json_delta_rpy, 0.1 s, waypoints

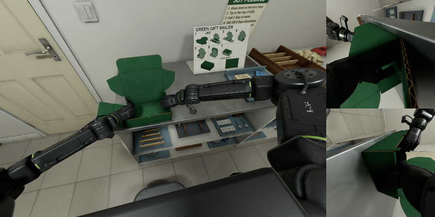R 531 -137 28, 60 -12 -79, 0 99 -15, 4, tips 12 42 103, 17 58 104, 3 58 103, -10 57 102, -23 60 92. L 540 77 46, 91 0 -40, 1 100 1, 0, tips 17 -33 104, 14 -42 104, 5 -38 53, -9 -36 47, -19 -35 43. Base. Head -12 52. Camera 121 -17 534, 60 -13 -79, -21 -98 0

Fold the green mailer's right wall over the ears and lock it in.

{"right": {"position": {"x": 1.2, "y": -0.3, "z": -12.9}, "rotation": {"roll": -0.8, "pitch": -0.5, "yaw": 0.4}, "grip": 0.00, "thumb": {"thumb_x": 7.5, "thumb_y": 32.7, "thumb_z": -24.1}, "index": {"index_x": 0.4, "index_y": -13.6, "index_z": -3.7}, "middle": {"middle_x": 0.7, "middle_y": -6.4, "middle_z": -1.7}, "ring": {"ring_x": 0.0, "ring_y": -1.1, "ring_z": -0.1}, "little": {"little_x": 0.0, "little_y": -0.9, "little_z": 0.0}}, "left": {"position": {"x": 1.4, "y": 1.0, "z": -2.6}, "rotation": {"roll": -0.6, "pitch": -1.6, "yaw": 0.0}, "thumb": {"thumb_x": 2.2, "thumb_y": -39.0, "thumb_z": -25.8}, "index": {"index_x": 8.0, "index_y": 33.0, "index_z": -26.0}, "middle": {"middle_x": 0.0, "middle_y": 0.0, "middle_z": -0.1}, "ring": {"ring_x": -0.2, "ring_y": -0.2, "ring_z": 0.0}, "little": {"little_x": 0.5, "little_y": 0.7, "little_z": 0.8}}, "base": {"forward": -0.1, "left": 0.2, "turn_left": 0.1}}
